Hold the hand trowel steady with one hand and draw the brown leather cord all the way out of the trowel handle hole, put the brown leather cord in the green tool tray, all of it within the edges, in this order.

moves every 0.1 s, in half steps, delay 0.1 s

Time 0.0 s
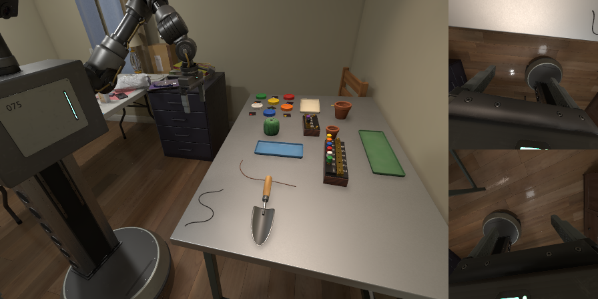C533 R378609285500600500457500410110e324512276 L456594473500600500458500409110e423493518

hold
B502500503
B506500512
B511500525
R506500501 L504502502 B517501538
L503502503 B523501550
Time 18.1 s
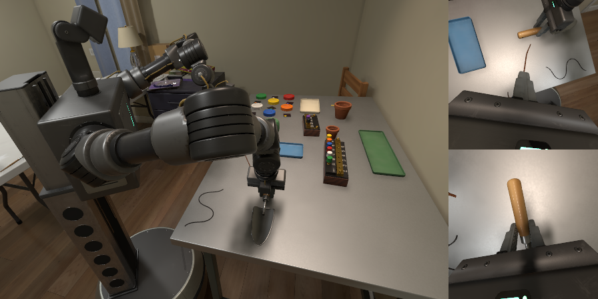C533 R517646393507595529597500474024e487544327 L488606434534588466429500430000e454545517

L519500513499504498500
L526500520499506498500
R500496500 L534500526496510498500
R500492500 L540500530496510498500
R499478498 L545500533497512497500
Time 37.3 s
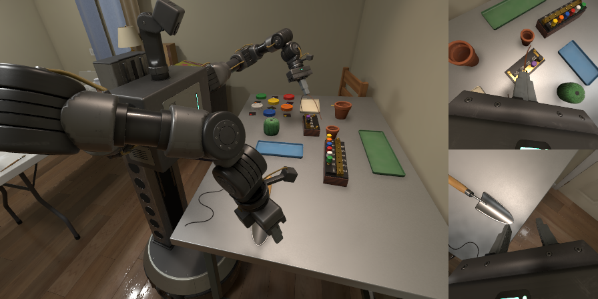C533 R509619338528595514552497414052e431529316 L585607518529578444409504458000e518575589

L534446462481496492500
L547444446480498491500
L558450432482500491500
L566470420489506493500
L572486411495512494500
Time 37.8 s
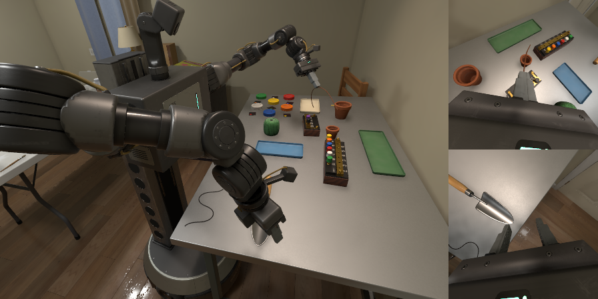C533 R509619338528595514552497414052e431529316 L595594505534567434410503457000e527571582

L575498408501516494500
L574502407503518495500e579470410
L574504407505518496500e574468404
L575504408505516496500e571464391
L575508408505516496500
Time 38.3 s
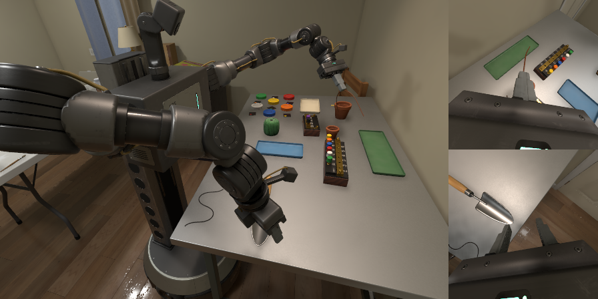C533 R509619338528595514552497414052e431529316 L614594482526566430405506471000e546563559

L572516408505518496500
L567532412506518498500
L564542417506518498500
L554548427506516498500
L544546441506514498500e518506338
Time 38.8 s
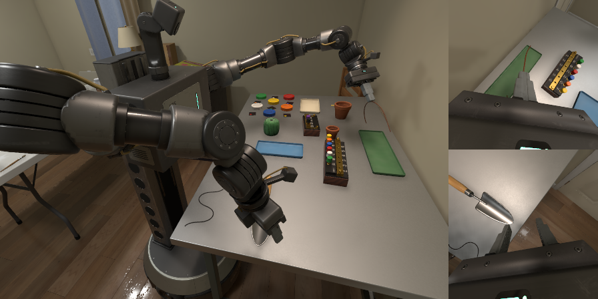C533 R509619338528595514552497414052e431529316 L631601460515569429401509487000e559559521

L534534459506510498500e509516374
L523518474504506499500e503518418
L511508491502502499500e501514463
Le501506489
hold
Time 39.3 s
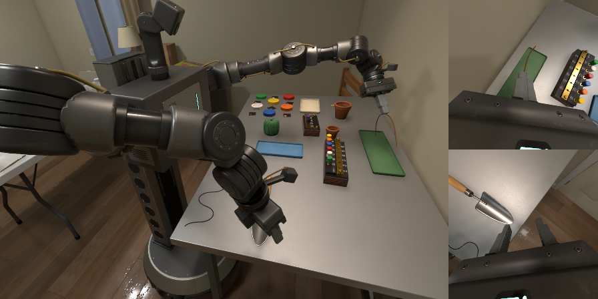C533 R509619338528595514552497415052e431529316 L637607452511571431401510494000e560562502

hold
hold
hold
hold
hold
